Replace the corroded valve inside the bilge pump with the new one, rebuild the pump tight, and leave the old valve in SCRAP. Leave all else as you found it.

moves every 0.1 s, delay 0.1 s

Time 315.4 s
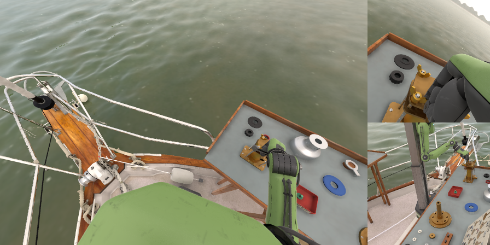C557 R598642305503598518572485568000t521544580i515559627m506544574r490540566e570626211

R490501493499499501500i502485497
R491501494499499500500i503481496
R491501494i504478495
R491501495499499500500i504474493
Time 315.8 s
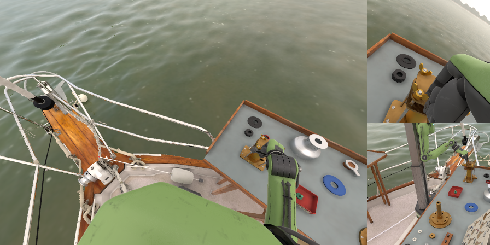C557 R596642304503598518571486569000t521544580i514567628m506544574r490540566e568626210

R491501495i505471493
R491501494i505468491
Ri506466490
Ri506463489
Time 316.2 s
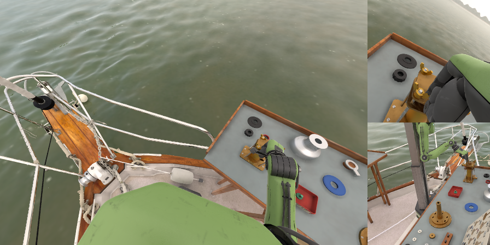C557 R595642304503598518571486569000t521544580i514568629m506544574r490540566e567626209

Ri507461487
Ri507459486
R490501494
Ri507458485
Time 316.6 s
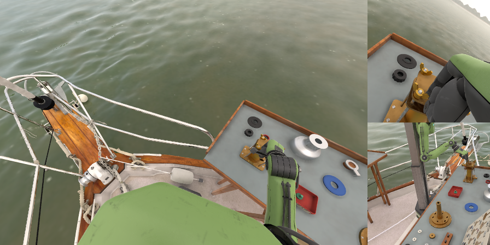C557 R595642304503598518571486569000t521544580i514567628m506544574r490540566e567626209

hold
R494501497
R502501502499502500500
R509500506499504500500i507459485
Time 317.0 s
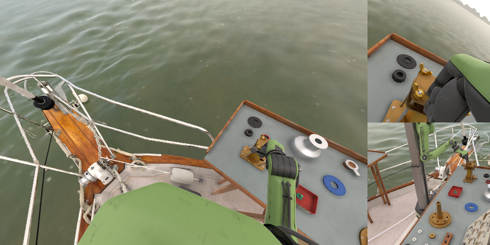C557 R596642305503598517571486569000t521544580i515564628m506544574r490540566e568626210

R512499507500505500500i506465485
R509493505500505500500i506471485
R504483502500504500500i505476486
R503478497500504500500i504481488
